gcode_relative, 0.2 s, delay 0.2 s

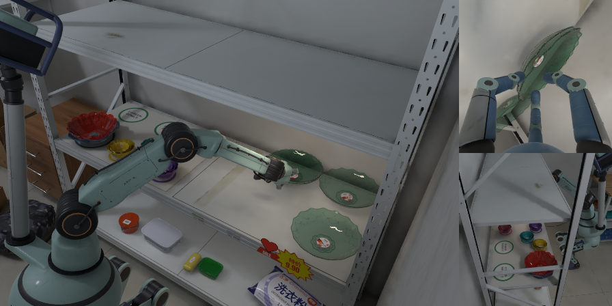R 676 -385 98, 77 7 -64, 63 6 77, 34, tips 0 -28 147, 20 12 147, -20 12 147. Base. Camera -508 -818 1070, 70 42 -58, 53 -85 4

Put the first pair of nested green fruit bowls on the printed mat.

G91 G1 X-11.3 Y-1.0 Z9.2 A0.0 B0.0 C0.0 S44.3
M100 (thumb) 0.0 -6.9 0.0
M100 (index) 5.8 4.0 0.0
M100 (middle) -5.4 3.1 0.1
